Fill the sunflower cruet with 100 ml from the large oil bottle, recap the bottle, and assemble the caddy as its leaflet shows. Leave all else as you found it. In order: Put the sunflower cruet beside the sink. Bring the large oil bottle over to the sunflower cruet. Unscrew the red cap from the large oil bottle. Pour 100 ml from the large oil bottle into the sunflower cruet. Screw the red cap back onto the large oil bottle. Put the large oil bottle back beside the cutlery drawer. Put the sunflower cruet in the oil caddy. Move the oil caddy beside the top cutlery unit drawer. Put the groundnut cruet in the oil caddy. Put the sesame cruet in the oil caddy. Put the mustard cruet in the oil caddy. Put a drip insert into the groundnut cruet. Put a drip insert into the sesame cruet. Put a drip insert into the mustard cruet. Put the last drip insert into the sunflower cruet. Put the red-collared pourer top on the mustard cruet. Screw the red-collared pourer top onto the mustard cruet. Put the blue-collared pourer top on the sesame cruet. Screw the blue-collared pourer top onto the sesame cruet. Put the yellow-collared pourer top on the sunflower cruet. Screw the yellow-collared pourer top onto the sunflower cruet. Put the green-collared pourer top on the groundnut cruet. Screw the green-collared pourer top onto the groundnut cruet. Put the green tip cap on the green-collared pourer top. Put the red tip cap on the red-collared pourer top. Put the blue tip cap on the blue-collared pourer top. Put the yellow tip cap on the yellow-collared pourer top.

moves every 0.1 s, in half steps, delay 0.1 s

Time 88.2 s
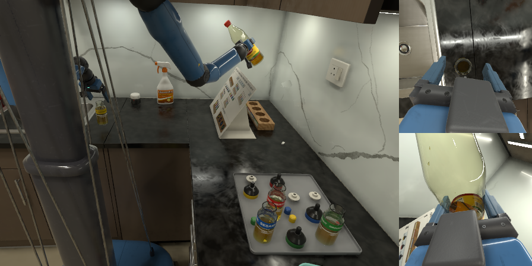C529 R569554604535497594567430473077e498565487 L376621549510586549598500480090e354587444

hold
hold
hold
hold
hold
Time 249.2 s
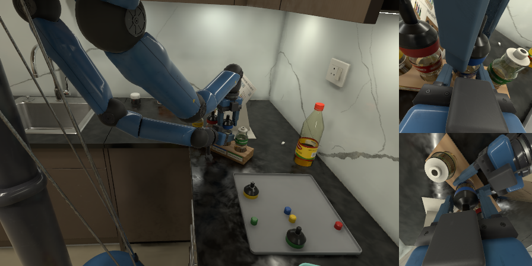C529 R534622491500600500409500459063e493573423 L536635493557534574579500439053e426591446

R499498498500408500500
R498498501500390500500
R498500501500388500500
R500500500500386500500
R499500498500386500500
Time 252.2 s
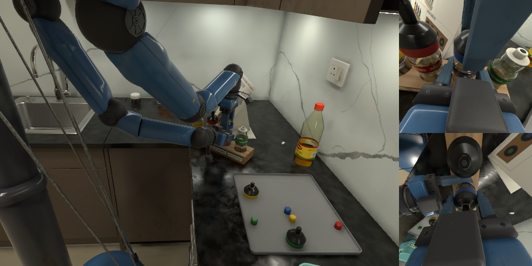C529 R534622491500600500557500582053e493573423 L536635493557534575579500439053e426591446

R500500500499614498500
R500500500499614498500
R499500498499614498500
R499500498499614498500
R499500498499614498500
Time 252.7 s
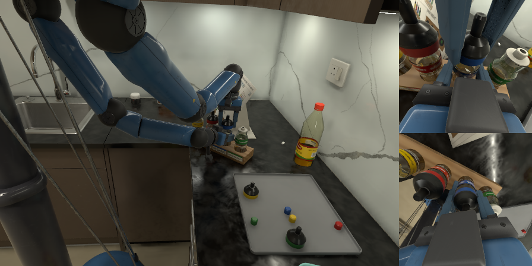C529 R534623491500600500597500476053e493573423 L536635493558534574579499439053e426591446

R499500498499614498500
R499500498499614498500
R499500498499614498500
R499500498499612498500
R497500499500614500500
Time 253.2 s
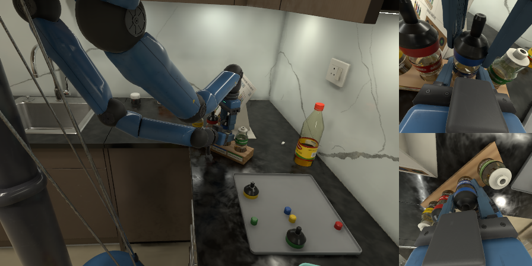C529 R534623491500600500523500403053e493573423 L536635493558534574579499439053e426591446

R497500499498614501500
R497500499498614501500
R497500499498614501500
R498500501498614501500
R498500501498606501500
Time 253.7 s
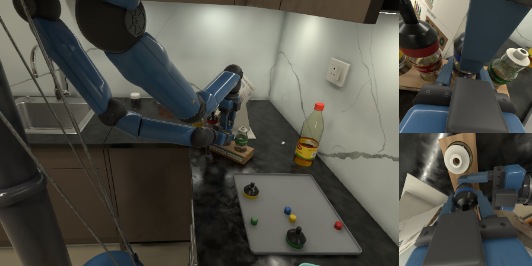C529 R534623491500600500431500428053e493573423 L536635493557535574579500439053e426591446

R498500501500564500500
R498500501500526500500
hold
hold
R498500501500510500511 L498498501500490500511
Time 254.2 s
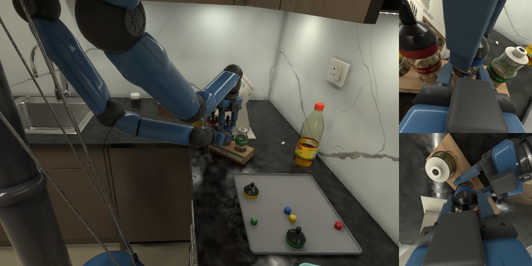C529 R534623491500600500410500457053e493573423 L536635493560534572577500436053e424592447

hold
hold
hold
hold
hold
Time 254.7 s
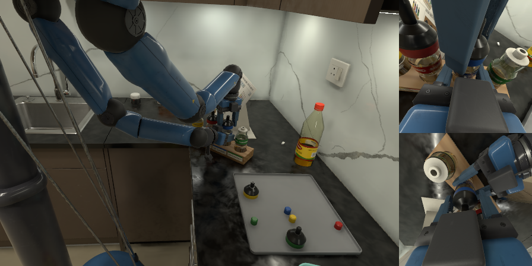C529 R534623491500600500408500460064e493573423 L536635493558534574579499438053e425591446

hold
hold
R500494500 L495498497
R500470500 L484492482
R501448496500498500500 L470484466
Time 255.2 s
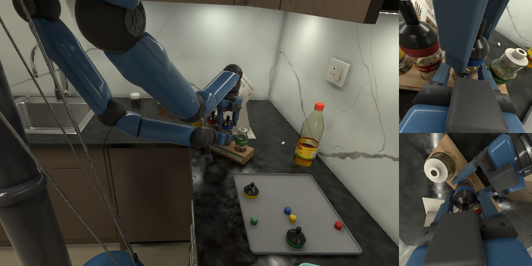C529 R534620491500600500408500461064e493573423 L534634492557534574579500439064e424592446

R507442477505490496500 L447480467
R512450454512478492500 L428478479502502499500
R517480429515466487500 L418482499502504499500
R522510413513458483503 L414486520500506500500
R527524407509452482500 L413490530500506500500
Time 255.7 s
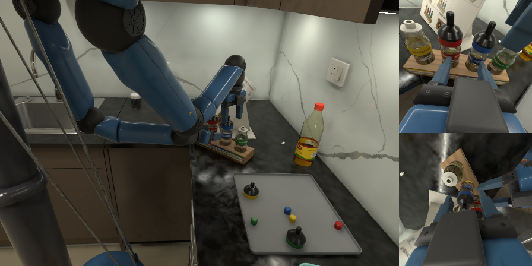C529 R537611479507599510418512444064e492580415 L517629488559534573578500437064e406598444

R527528407505446482509 L414490532502506499500
R525528408498444482500 L419490530502506499500
R524526406493444484507 L429492527
R523526404487442487500 L440494524500502500500
R523528402482442491505 L451494518
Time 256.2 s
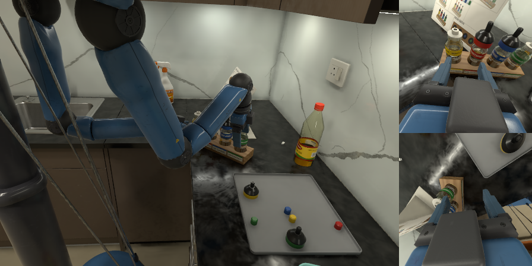C529 R545619450516597516466521408080e483594390 L494627497563535569574500433064e378600443

R521528403480444498500 L463496514
R519528403478448503500 L472498511502500499500
R518530408479454507500 L484498507
R515532417483460512500
R511536437487468513500
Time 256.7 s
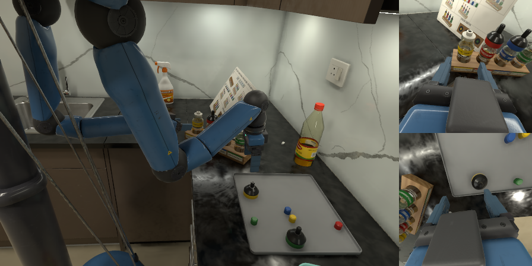C529 R550627427509599506509505401085e482596382 L487626499563534569574500433064e372600442

R507536458489476510500
R503530476492486507500
R499524492497494503500
R499516498499498503500
R500510500
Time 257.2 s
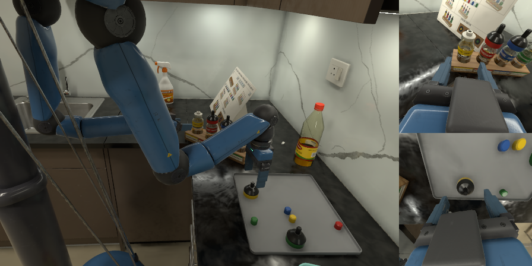C529 R551636418500600500525500403085e483596380 L488626499563534570574500433064e372600442

R500504500
R500502500
hold
hold
hold
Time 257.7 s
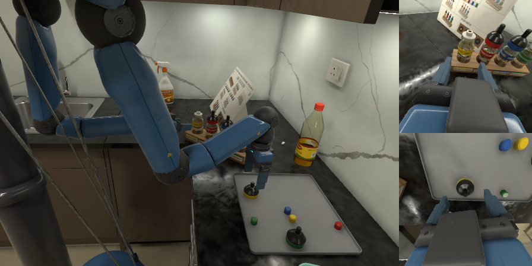C529 R551636418500600500525500403085e483596380 L488626499563534570574500433064e372600442

R500520500
R500542500
R499548498
R500546500
R500540500
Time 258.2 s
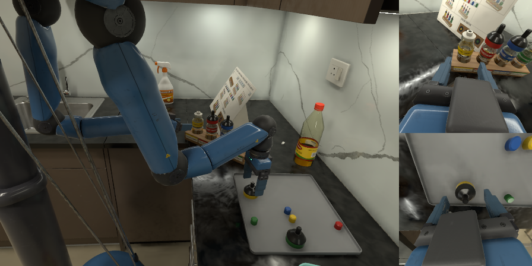C529 R551645418500600500525500403085e482597380 L488626499563534570574500433064e372600442

R498530501
R498522501
R500518500
R500510500
hold
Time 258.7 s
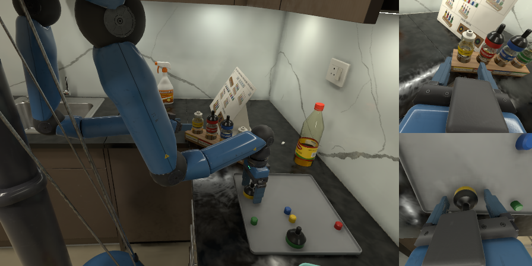C529 R551653418500600500525500403085e482597379 L488626499563534570574500433064e372600442

R500500500500498500500
R500500500500498500464
hold
R500498500
hold
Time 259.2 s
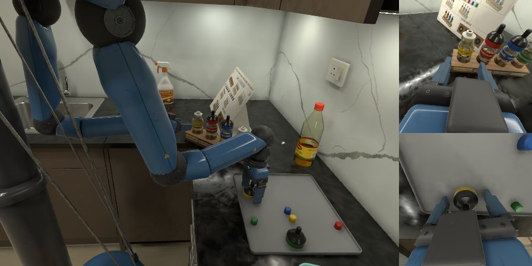C529 R551653418500600500525500403077e482597379 L488626499563534570574500433064e372600442

hold
hold
hold
hold
R500500500500500500493
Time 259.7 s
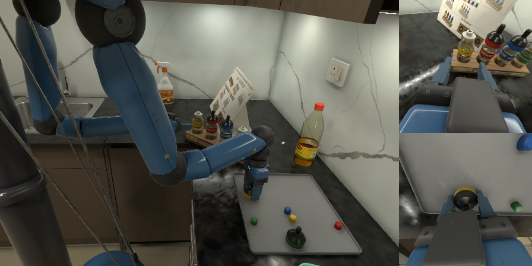C529 R551653418500600500525500403053e482597379 L488626499563534570574500433064e372600442

R500500500500500500504
hold
hold
hold
hold
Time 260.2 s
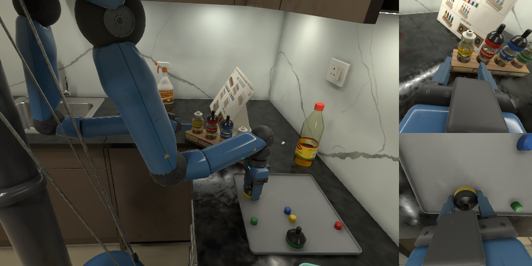C529 R551653418500600500525500403053e482597379 L488626499563534570574500433064e372600442

hold
R500470500503492497500
R499436504504482492500
R494418519503464491500
R485412537505448488500
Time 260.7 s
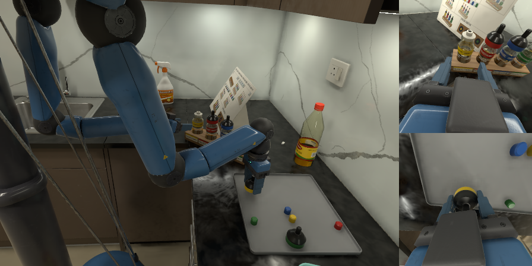C529 R551643419504600502536500407053e480597379 L488626499563534570574500433064e372600442

R472424557504438486500
R464440577504432486500
R460454589504426486500
R457462594501422485500
R456466596499418485500
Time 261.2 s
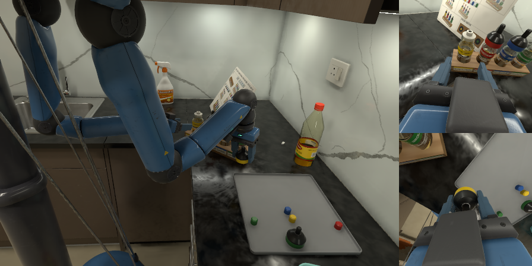C529 R542626439513598511585494447053e478597382 L488626499563534570574500433064e372600442

R455466595499416485500
R454466593498414486500
R454466593496414487500
R454466591492414488500
R454466591490414489500
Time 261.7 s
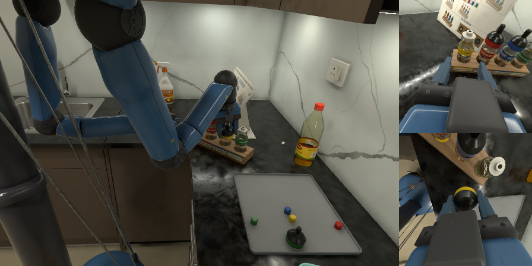C529 R529616465514597519595481526053e479594393 L488626499563534570574500433064e372600442

R454466591490414489500
R451466589489414491500
R451466588487416492500
R453466587485420494500
R453466589486424496500
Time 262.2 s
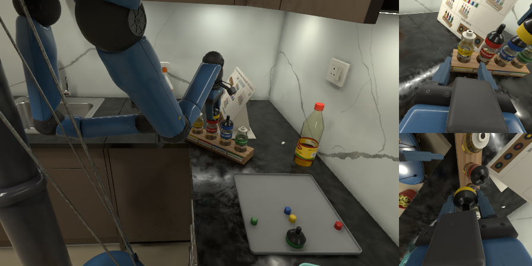C529 R515606493507599515535483592053e482582417 L488626499563534570574500433064e372600442

R453468589486426496500
R454482584487432498500
R458500577487442500500
R469526552490456501500
R483544526492468502500
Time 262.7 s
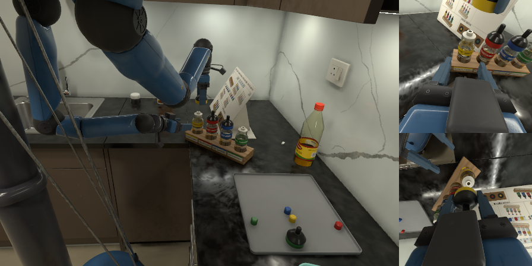C529 R503605514502600504476497597053e480564437 L487626499563534570574500433064e372600442

R496544508494480502500
R502530499498490501500
R502520499500496500500
R500512500
R500506500
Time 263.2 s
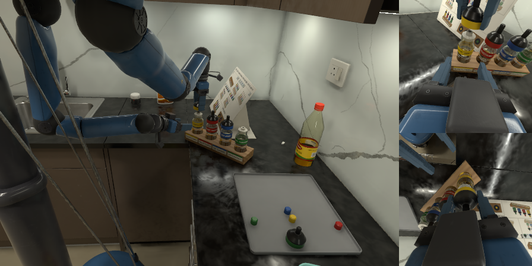C529 R503612515500600501466499594053e480562438 L488626499563534570574500433064e372600442

R499502498498500501500
hold
R500500500500500500500
hold
hold
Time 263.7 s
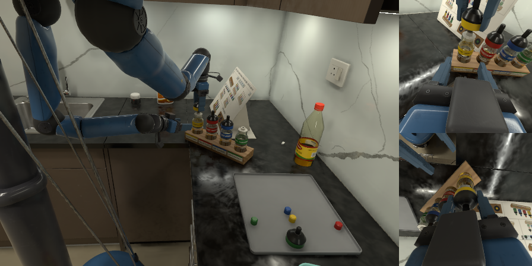C529 R503613516500600501466499594053e481562439 L488626499563534570574500433064e372600442

R497508499 L497502518498508501500
R497516499 L494506533498516501500
R498520501 L495508531500522500500
R498520501 L501506523500526500500
R500518500500498500500 L506504517500524500500
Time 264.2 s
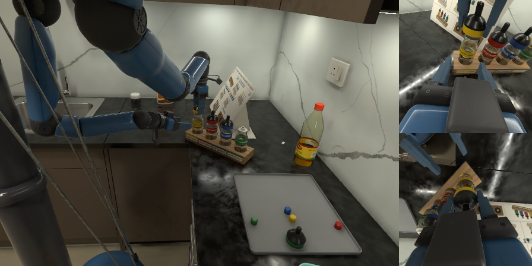C529 R502617515500600500466500594053e480562438 L487628505572535560564500423064e371599439

R500514500 L509502514500522500500
R500510500 L508504512500520500500
R500512500 L513504513502518499500
R500512500 L521506512502514499500
R500508500500526500500 L520506510500510500500
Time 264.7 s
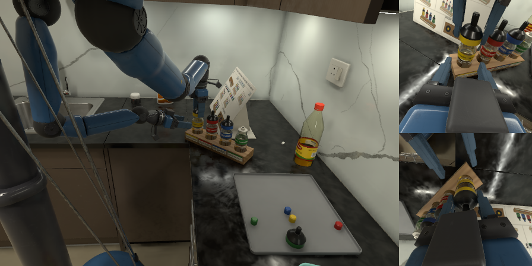C529 R502621516500600500465500594053e480562438 L490629509582534546548500413064e375600438

R500508500500574500500
R500508500500604500500
R500508500500614500500
R500508500501616502500
R500508500501614502500
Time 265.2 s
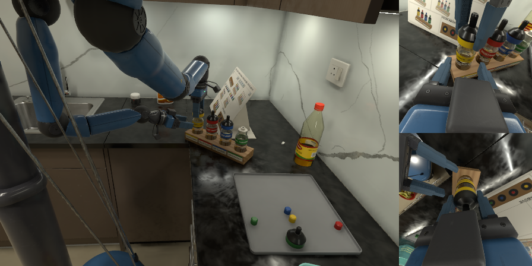C529 R502621516500600500544500590053e480562439 L492629510584534543546500411064e378600439

R500508500500614500500
R499508498500616500500
R499508498501616502500
R500508500501616502500
R500508500501616502500
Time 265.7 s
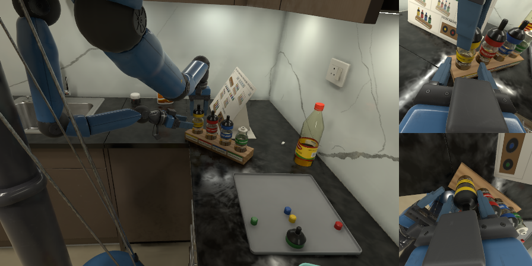C529 R502621516500600500600500502053e480562439 L492629510584534543546500411064e378600439

R499508498500616500500
R500508500500614500500
R500508500501614502500
R499508498503616501500
R499508498502616499500
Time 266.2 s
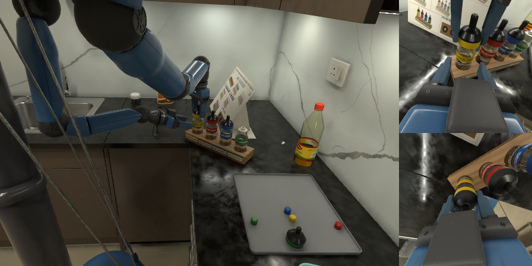C529 R502621515500600500547500412053e480562439 L492629510584534543546500411064e378600439

R500508500500614500500
R500508500501614502500
R500508500501616502500
R498508501500616500500
R498508501502590499500
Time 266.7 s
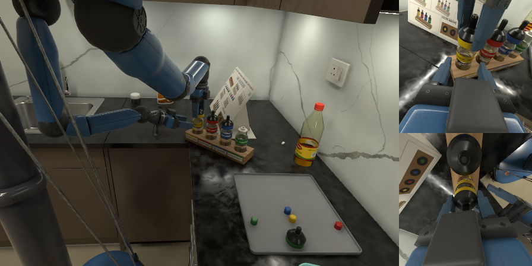C529 R502621515500600500434500425053e480562439 L492629510584534543546500411064e378600439

R500508500502542499500
hold
R500508500500502500500
hold
hold
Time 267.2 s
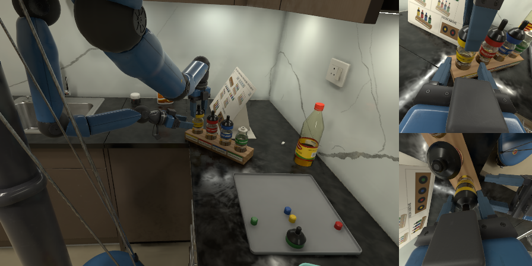C529 R502621515500600500422500438053e480562439 L492629510584534543546500411064e378600439

R500508500500500500510
hold
hold
hold
hold
